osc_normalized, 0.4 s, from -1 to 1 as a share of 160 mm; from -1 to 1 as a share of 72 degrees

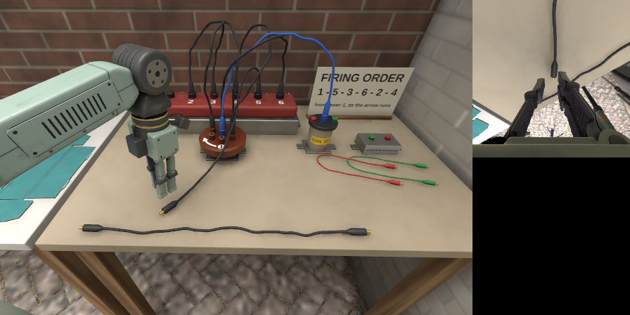R 584 191 934, -9 6 -99, -58 -82 0, 24. Base. Camera 241 5 1308, 76 4 -64, 6 -100 0

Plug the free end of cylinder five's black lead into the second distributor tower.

[0.009, -0.057, -0.224, -0.005, -0.006, -0.038, 0.61, 0.000, 0.000, 0.000]
